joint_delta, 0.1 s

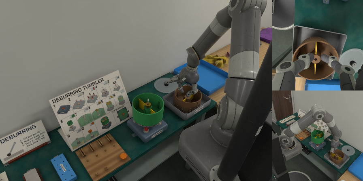R joints 43 39 21 115 -31 30 -29, 520 -196 932, 7 3 -100, 96 26 8, 18, tips 0 -22 176, 30 125 157, 0 19 178, -30 124 157. Torso joints 867. Base. Camera -245 574 1812, 67 -38 -64, -49 -87 -1

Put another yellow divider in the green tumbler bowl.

R495506494499499493507501t500500500i500499500m500500500r500500500 B500500500
